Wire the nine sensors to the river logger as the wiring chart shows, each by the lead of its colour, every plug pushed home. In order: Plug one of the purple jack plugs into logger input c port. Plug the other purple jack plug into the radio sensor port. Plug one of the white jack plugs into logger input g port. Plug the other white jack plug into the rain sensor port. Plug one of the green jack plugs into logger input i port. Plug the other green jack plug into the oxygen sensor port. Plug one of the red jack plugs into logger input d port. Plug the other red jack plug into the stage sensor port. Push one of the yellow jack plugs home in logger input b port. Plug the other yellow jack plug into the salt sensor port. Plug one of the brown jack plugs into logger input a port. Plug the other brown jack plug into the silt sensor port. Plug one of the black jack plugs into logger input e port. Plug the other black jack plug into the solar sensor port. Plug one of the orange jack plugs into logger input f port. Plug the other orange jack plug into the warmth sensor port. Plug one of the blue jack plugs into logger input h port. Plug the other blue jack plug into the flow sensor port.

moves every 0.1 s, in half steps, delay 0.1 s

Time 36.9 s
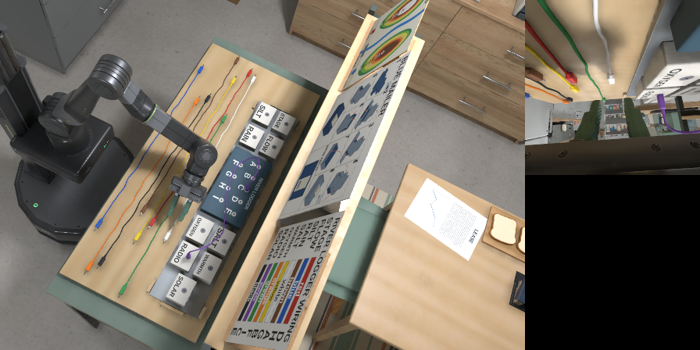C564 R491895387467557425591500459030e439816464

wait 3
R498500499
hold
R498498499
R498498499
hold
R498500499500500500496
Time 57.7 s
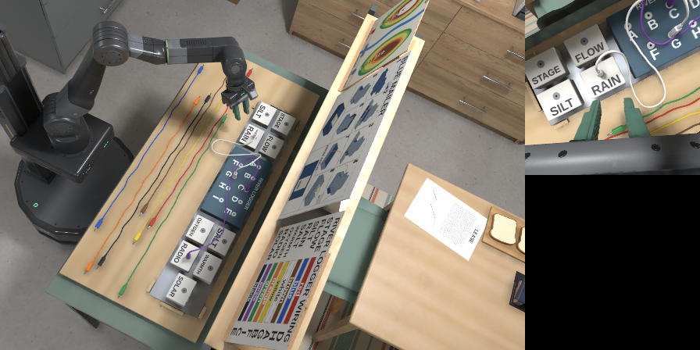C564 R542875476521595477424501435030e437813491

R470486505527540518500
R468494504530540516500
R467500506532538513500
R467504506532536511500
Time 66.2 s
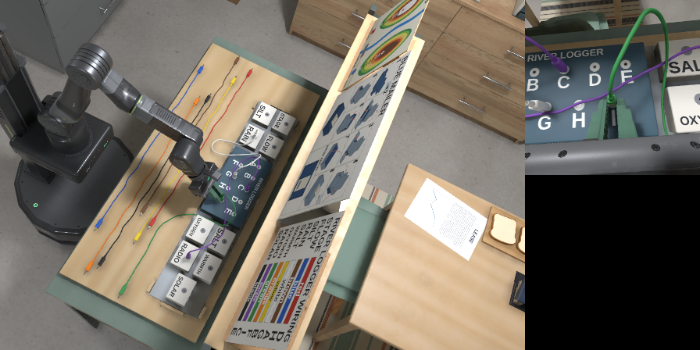C564 R527898408554580475458500409011e426809466

R498500499
R497498501
R497496501
hold
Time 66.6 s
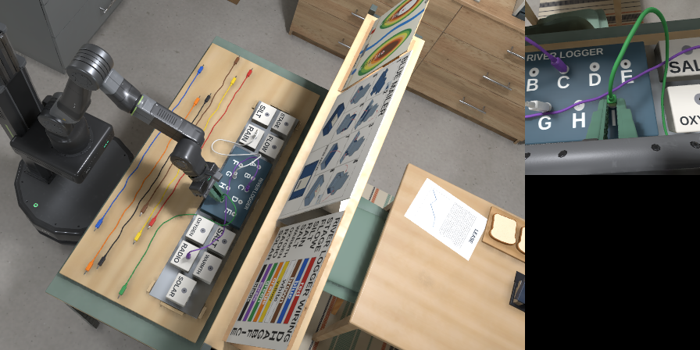C564 R527898408552582476458500409011e426809466

hold
hold
R497498501500500500519
hold
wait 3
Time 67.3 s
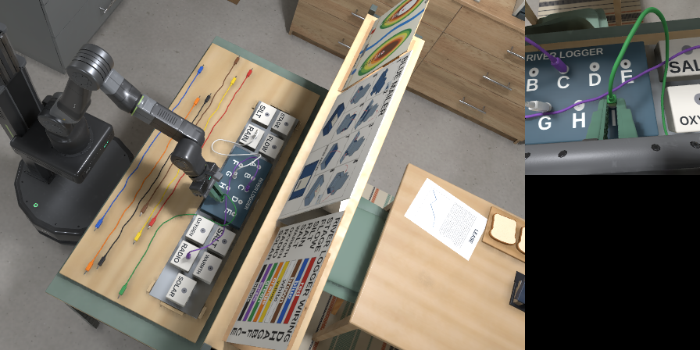C564 R527898408552582476458500409012e426809466

hold
R497494501
R484476507
R469452513
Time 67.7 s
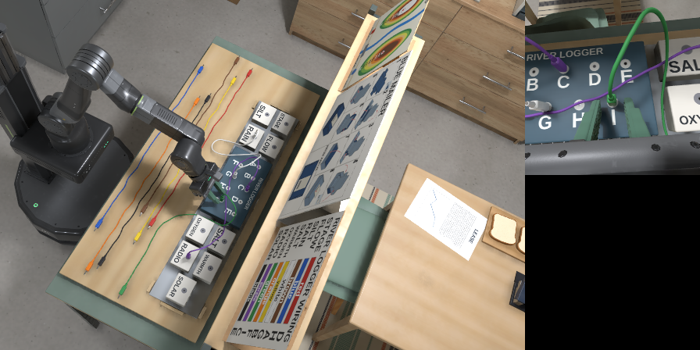C564 R527898408552582476458500409030e426809466

R451426510501496503500
R436414498503490508500
R433420473506476517500
R439438449507464525500
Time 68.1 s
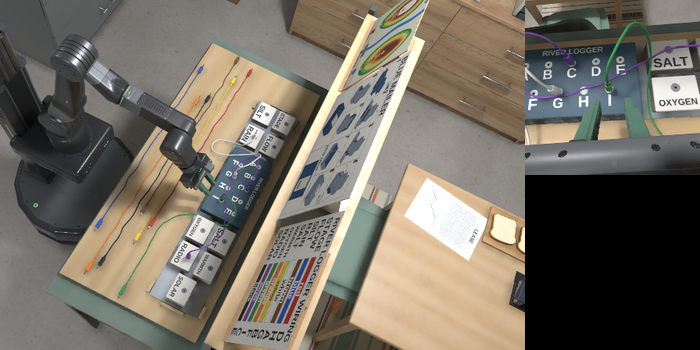C564 R517883409551583479461500408030e414804470

R446460442508460529500
R450476441507458531500
R450486441504458532500
R450492441499458534500
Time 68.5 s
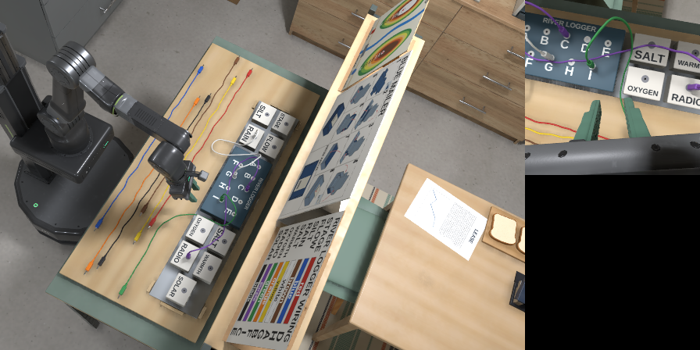C564 R505873398536593496489500401030e415806463

R452496444497460535500
R452498444495462535500
R452500444492462536500
R454502447490462535500
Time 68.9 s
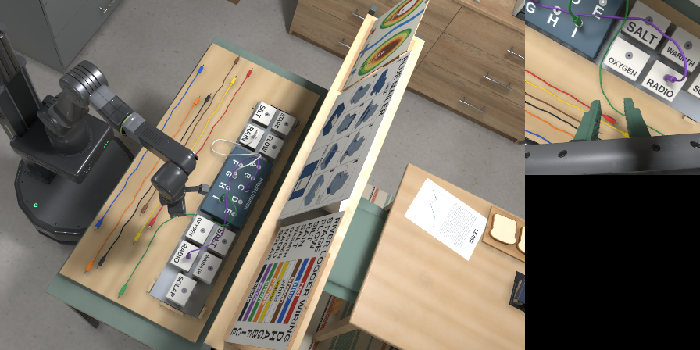C564 R494872385512599502520500402030e424812452

R456506448486464535500
R456506448484466534500
R457508450482466534500
R459512451478466534500
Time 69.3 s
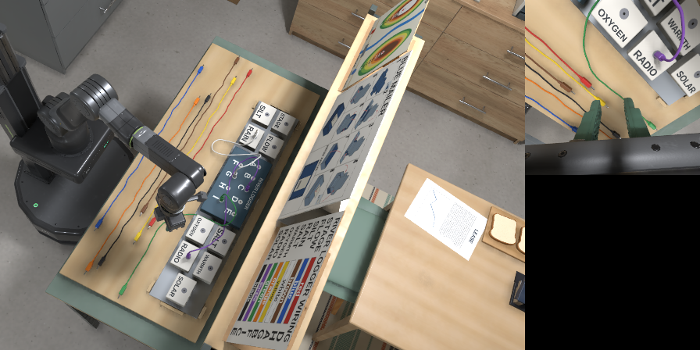C564 R484873373486599493546500411030e431817446

R460514454474466533500
R464516455473466530500
R465520458471466529500
R465524458469468528500
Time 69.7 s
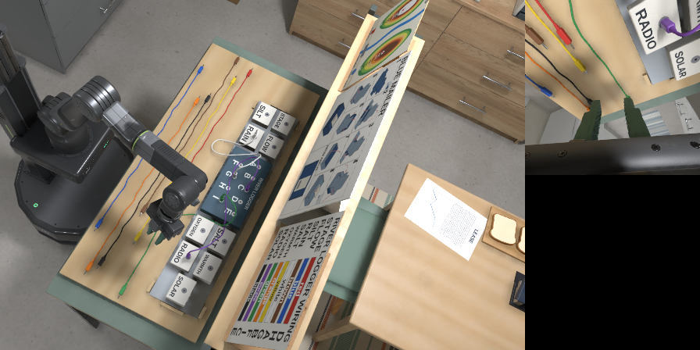C564 R476876362467590470567500426030e432817446

R465526458466468525500
R465532458465468523500
R461546452466468521500
R457558446469472518500
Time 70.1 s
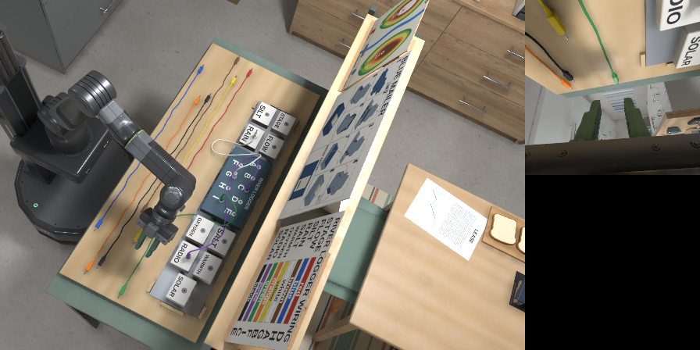C564 R468882353461571442583500445030e429815449

R460560454478482511500
R472550467490490503500
R484528485
R493508497
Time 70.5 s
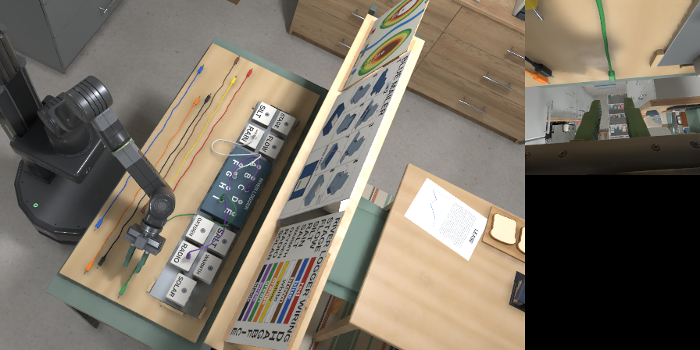C564 R460894342465558426590500457030e427816444

hold
hold
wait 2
R500498504
hold
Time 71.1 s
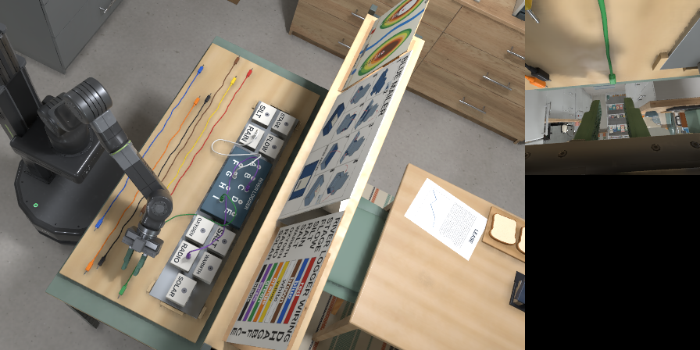C564 R459895342466558426591500458030e427816443

hold
hold
R494508489499500502496
R488520476
R483534463500498500500
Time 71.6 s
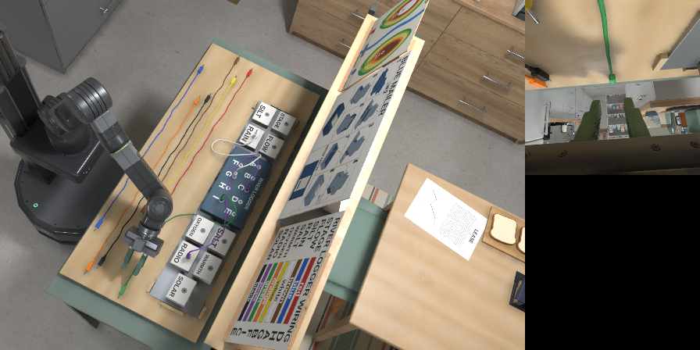C564 R459896341465557426591500458030e427816443

R479540455
R483536463
R490524477
R494516489
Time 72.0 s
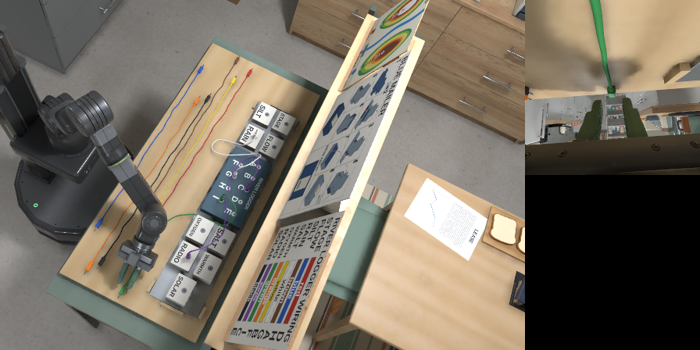C564 R456904332466558426591501458026e429821435

R494510493
R497504497
hold
hold
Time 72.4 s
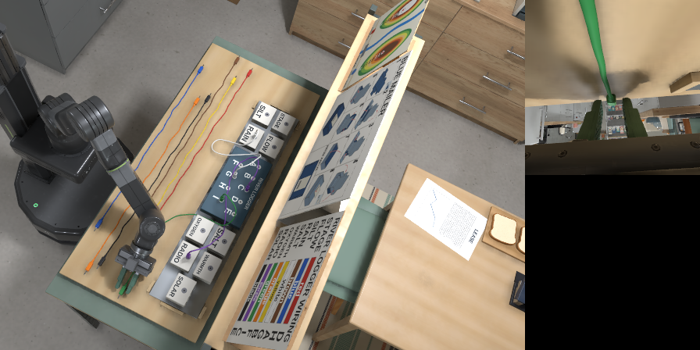C564 R455907330466557426591500458026e429822433

R499498504500500500474
hold
hold
hold
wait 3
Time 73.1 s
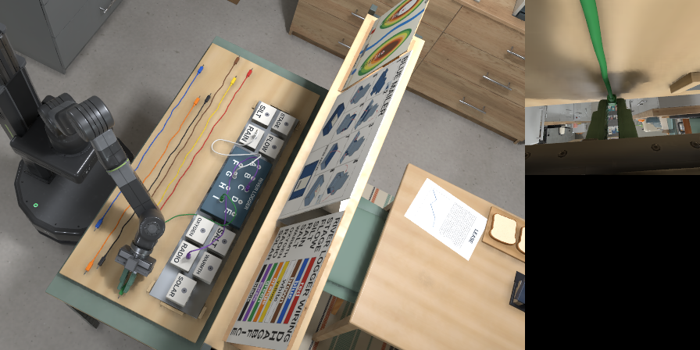C564 R454907330466558426591500458011e429822433

hold
R504474506
R509446510503502497500
R515422517514512493500
R519414523524524488500
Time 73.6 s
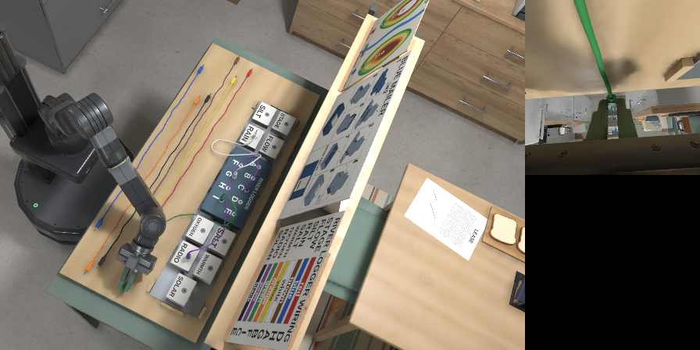C564 R456902331466559426591500458011e428820435

R522426526531530482500
R522442526532530479500
R520452525531530476500
R522456526531532476500
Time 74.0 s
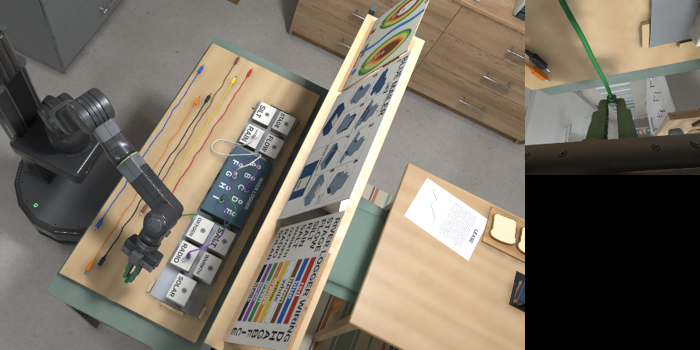C564 R460886335462577448581500441011e429820437

R525458529530532473500
R526460532526532472500
R527462535525534471500
R530468538523534470500
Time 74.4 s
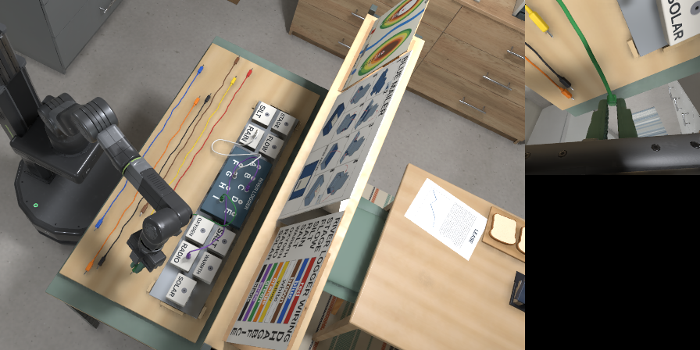C564 R466877341471592475564500423011e432824433

R533472541522534468500
R535472542518534466500
R539476542515536467500
R543480543513536467500
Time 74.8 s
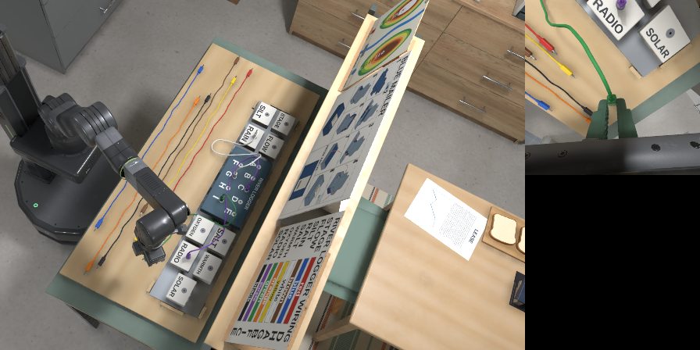C564 R474871350490599495542500409011e431825431

R546486542509536467500
R547488545507538466500
R550492548505538465500
R550494548503538467500
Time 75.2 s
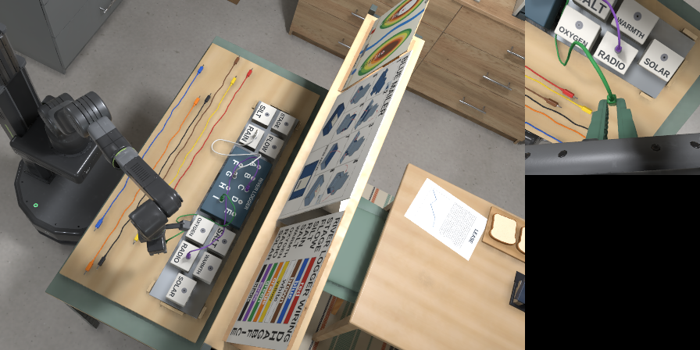C564 R484868359515599502515500401011e426819436

R550500548499538470500
R550506546498540469500
R554514548495540470500
R554524548492540471500
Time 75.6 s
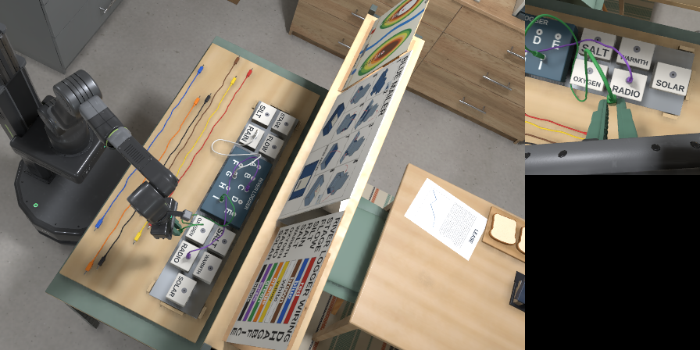C564 R496868369539592495485500401011e419811448

R557550547493536475500
R554572541492528482500
R543580528494516489500
R526574515
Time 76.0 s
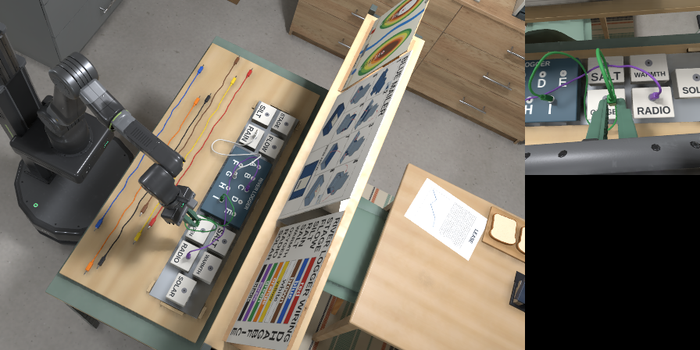C564 R509879379551583478459501409011e417808458

R511554504
R504534501
R499514502
hold
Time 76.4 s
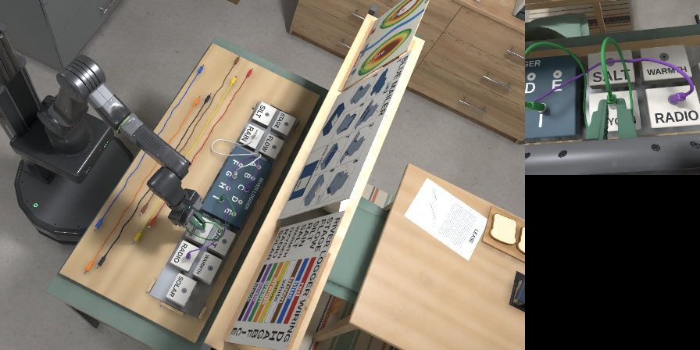C564 R513891380552582476457500410011e422809457

hold
R498504499
R498510499
R497516501
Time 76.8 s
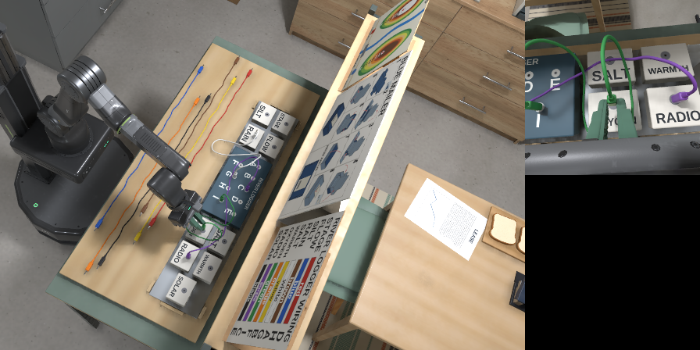C564 R513893380552582476458500409011e422810456

R499520502
R499524502
R497526501
R497530501
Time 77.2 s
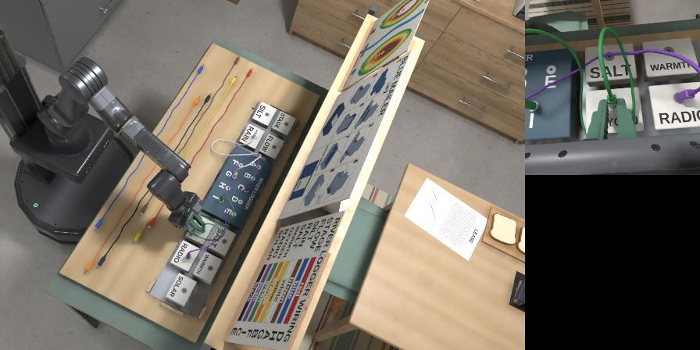C564 R513897380553581475458500409011e423810455

R497532501
hold
R499518502
R499508502
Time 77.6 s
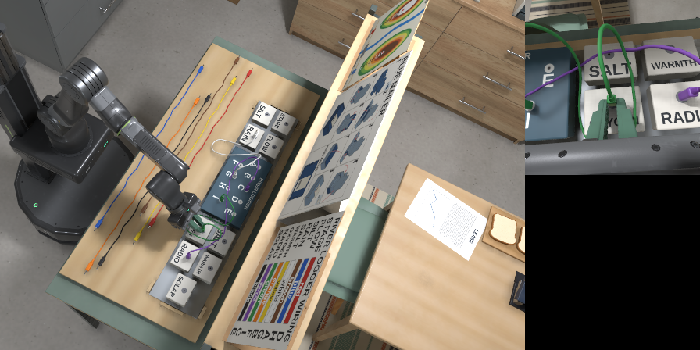C564 R513898380554580475458500409011e423810455

R497500501
R497498501
R497496501
hold
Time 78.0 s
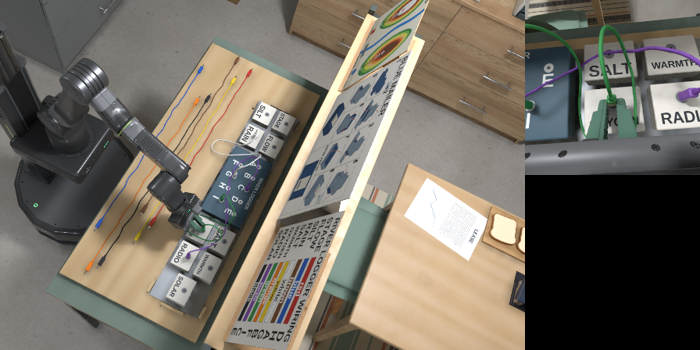C564 R513898380552582476458500409011e423811455

hold
R497498501500500500519
hold
hold
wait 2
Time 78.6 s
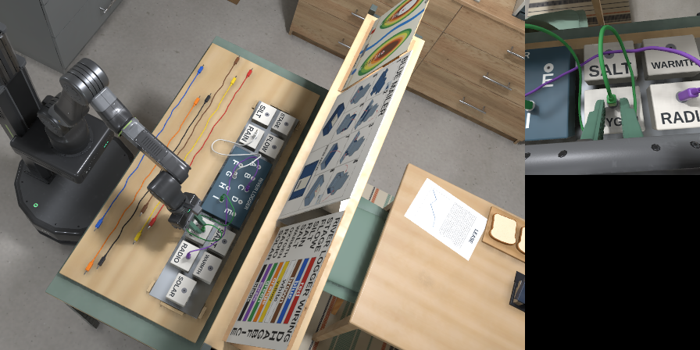C564 R513898380552582476458500409029e424810455

hold
R493488506
R481468510
R465446516501496503500
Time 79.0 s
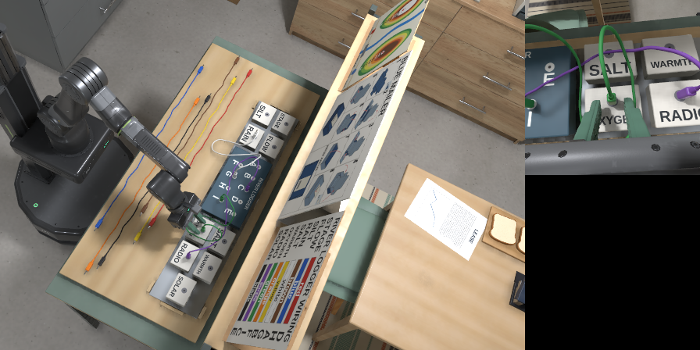C564 R512896381552582476458500409030e423810455

R452428522503488508500
R454426523505478515500
R467440517508468523500
R478458513508462529500
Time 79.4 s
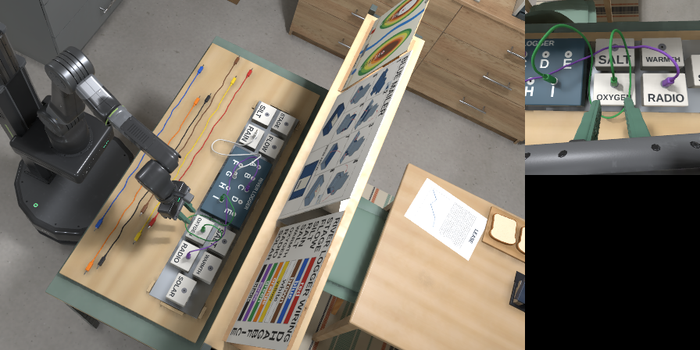C564 R502882385548586484469500405030e414806460

R481466510505460530500
R478468511504460532500
R475474514502462533500
R474482516500464532500
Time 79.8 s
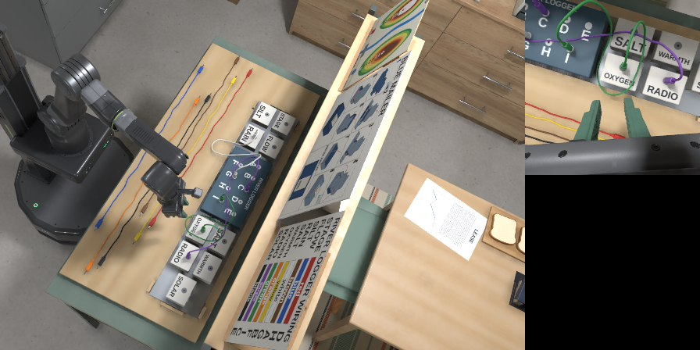C564 R498874387529596499498500400030e418808456

R469488518497464533500
R467494517493464534500
R469500518491464533500
R471506518491466533500
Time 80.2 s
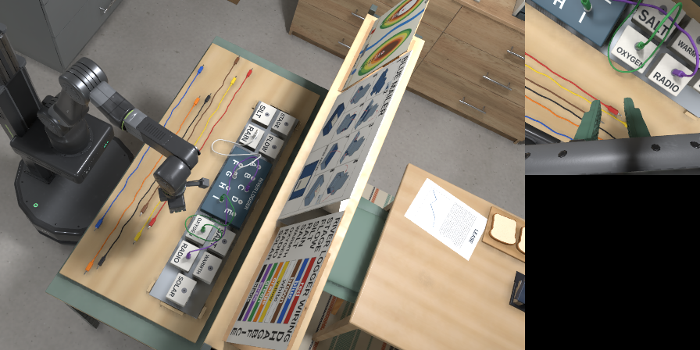C564 R491872391504600500526500403030e423810455

R472510515487466533500
R475514514484466534500
R478518513482468534500
R481522510479470530500
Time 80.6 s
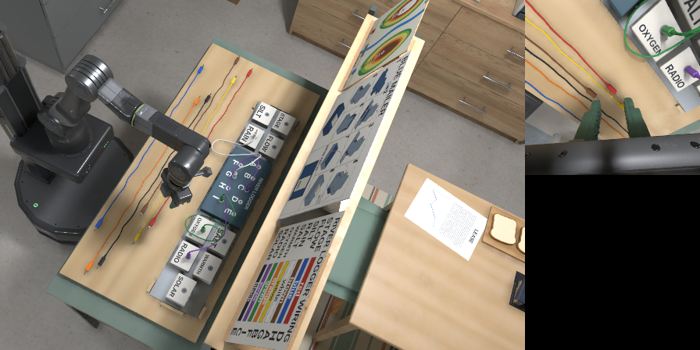C564 R486875394479597488550500414030e426811458

R484522508477470530500
R484522508475470529500
R486522507474470528500
R487522506472470527500
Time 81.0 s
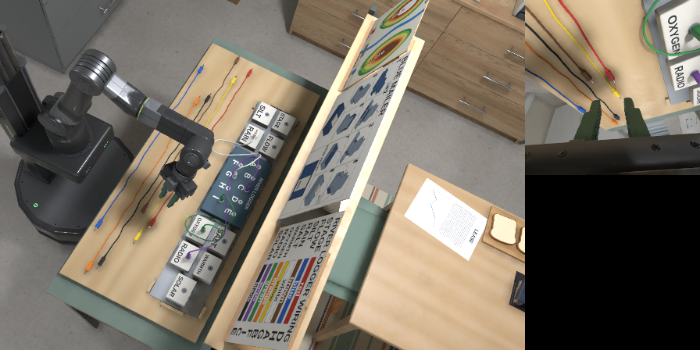C564 R483880395463586465569500428030e428810463

R489524506471470525500
R488530508469470522500
R488538508468470521500
R486544507472476517500
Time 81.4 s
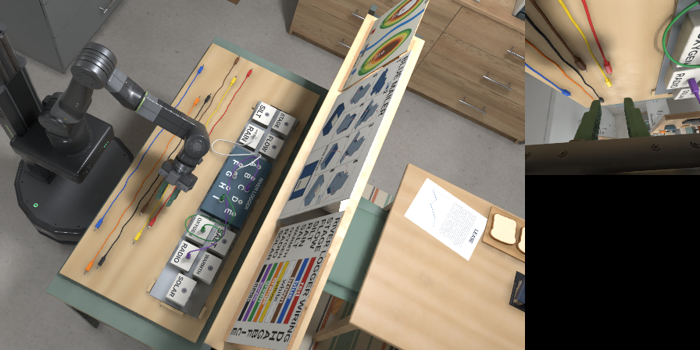C564 R480886397460567438584500446030e428810468

R486548507484488508500
R487536506495496502500
R492516503
hold
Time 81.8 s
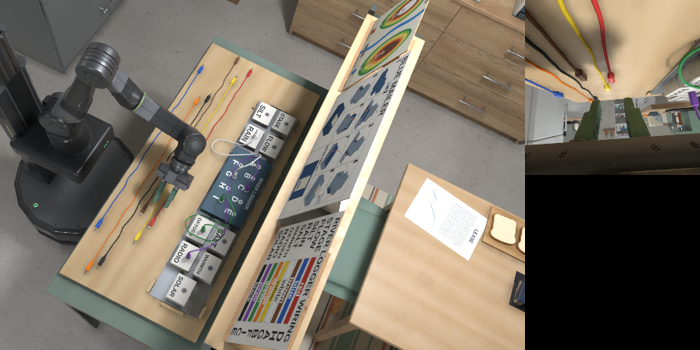C564 R478895398462557428589500453030e431811469

R499500502500500500500
hold
R496504494500500500496
R490512483500498500500
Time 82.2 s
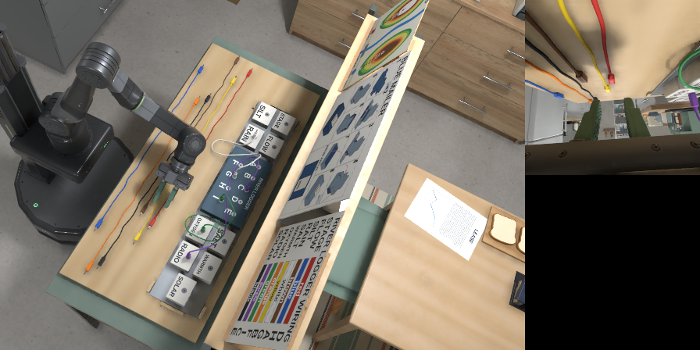C564 R478895398462557427589500454030e431811470

R482526471
R477538461500496500500
R479540461
R483532472
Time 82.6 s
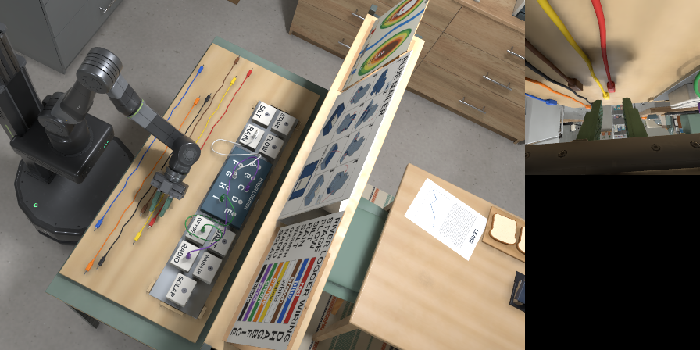C564 R474902391463557427590500455026e432812466

R490522483
R493514491
R496508494
hold
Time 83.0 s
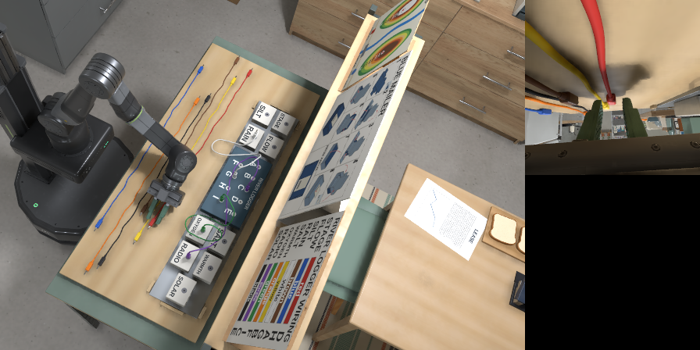C564 R473907387463557427590500456026e434813463

hold
R497498501500500500474
hold
hold
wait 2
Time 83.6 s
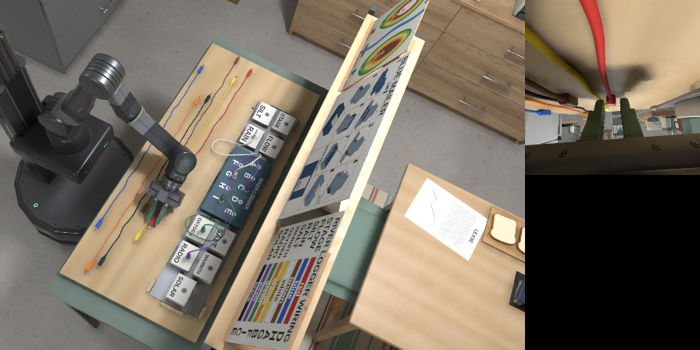C564 R472907387463557427590501456011e434814462

hold
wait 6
R504474501501500498500
R509446504503502497500
R517426507514512493500
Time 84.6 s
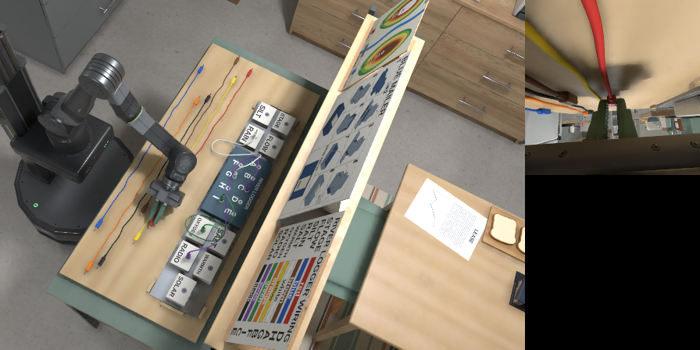C564 R473905387464558427590500456011e433813463

R524418510523522486500
R526428510529528482500
R526444510532530479500
R526454510531530476500
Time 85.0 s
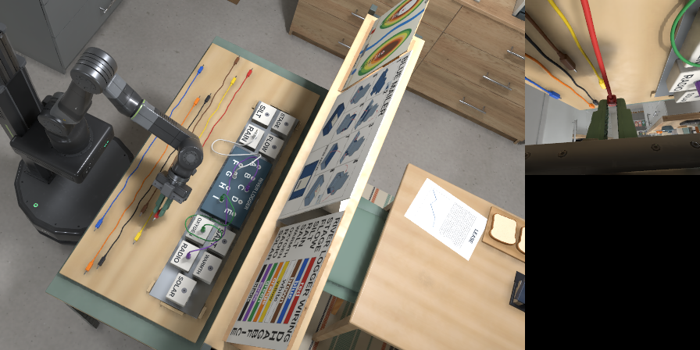C564 R478889389461572442582499443011e429811464

R526456510529530475500
R528460511528530473500
R532462513525532471500
R537464515523532470500
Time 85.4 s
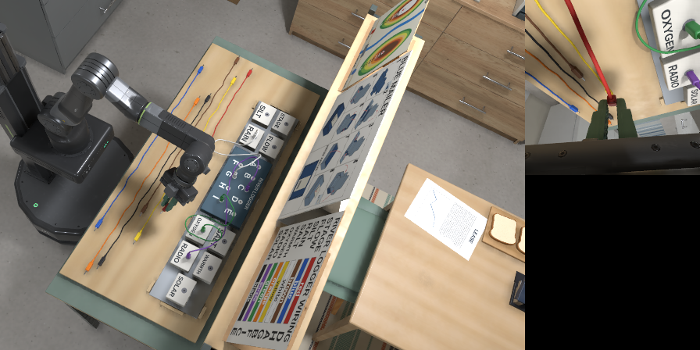C564 R484880391467589470567500426011e430812460

R541466516521532470500
R543470517519532469500
R545474518518532466500
R551478518516534466500
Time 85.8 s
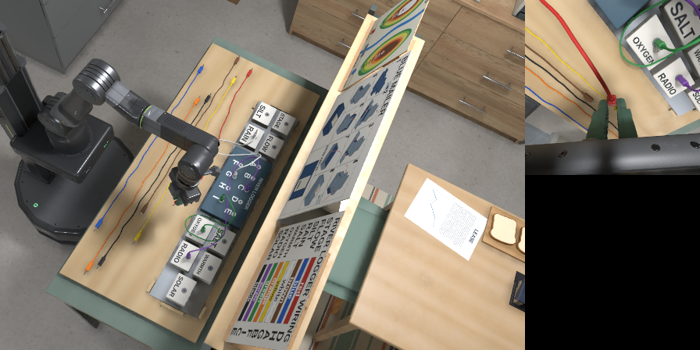C564 R494872394484598491546500411011e431813457

R553480519512536466500
R555484520509536467500
R558486521507536466500
R560492522505536467500
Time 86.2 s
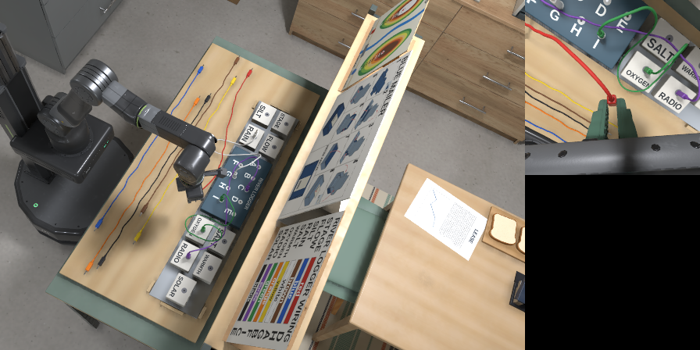C564 R506868398509600502521500402011e429813457

R560496522503536467500
R563500521498538467500
R563506519496538468500
R565516520495538470500
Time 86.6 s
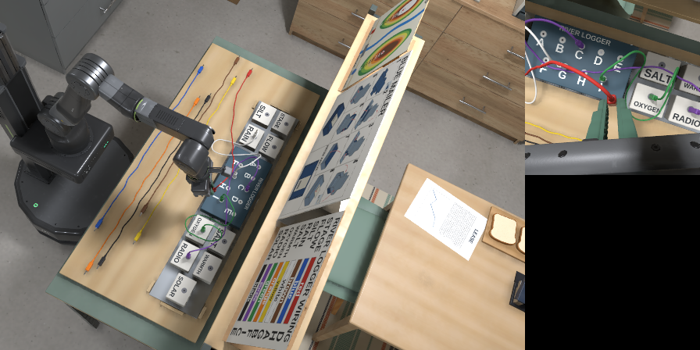C564 R520868402533594498492500400011e427810460

R565528520492538471500
R569552517491536475500
R568574514491528479500
R550580509494516489500
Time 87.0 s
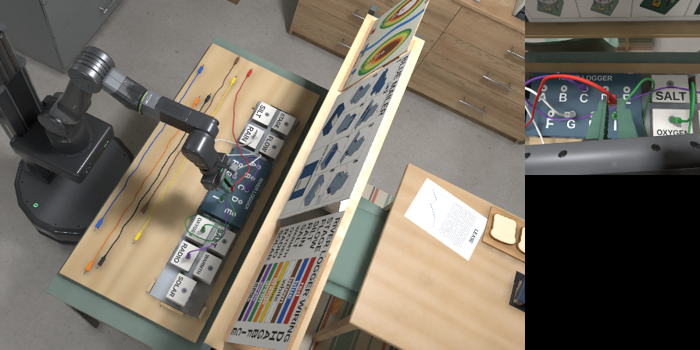C564 R535874406549585482464501407011e428810465

R528572505
R513554501
R504536500
R500514500
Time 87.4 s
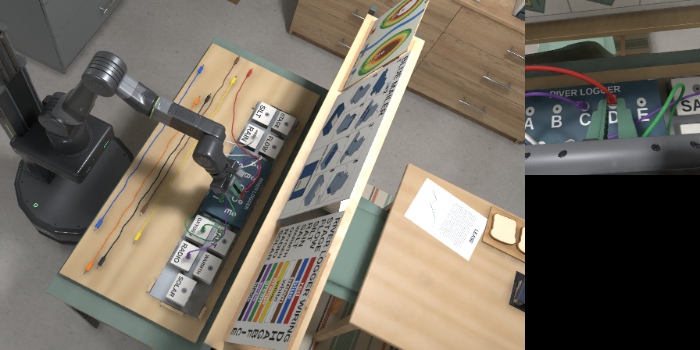C564 R543890407552582476457500410011e436814465

hold
hold
R497504501
R497510501
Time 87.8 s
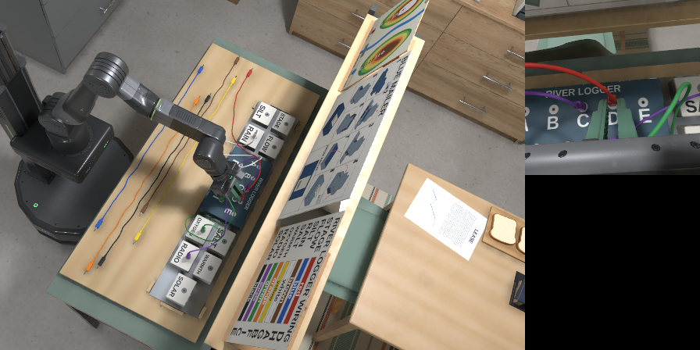C564 R543892407552582476458500409011e437814464

R499516502
R499520502
R497522501
R497526501
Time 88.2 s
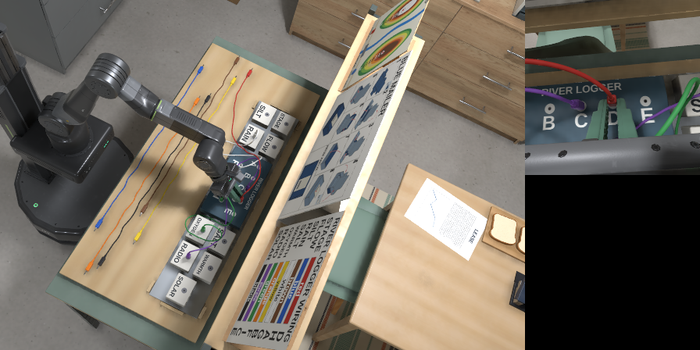C564 R543896407552582476458500409011e438815464

R497532501
R497534501
hold
R497520501
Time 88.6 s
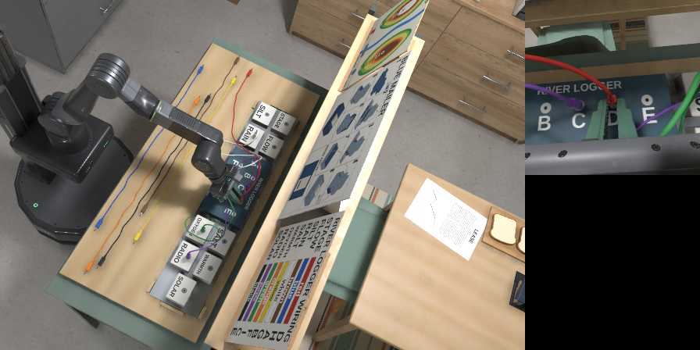C564 R543898407554580475458500409011e438815464

R497510501
R497500501
R497498501
hold
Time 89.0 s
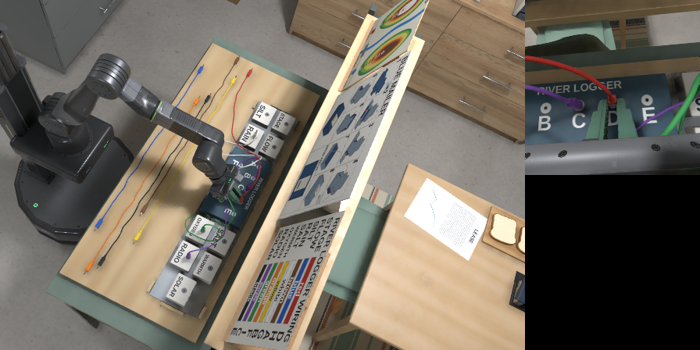C564 R543898407552582476458500409011e438815464

hold
R497498501500500500519
hold
hold
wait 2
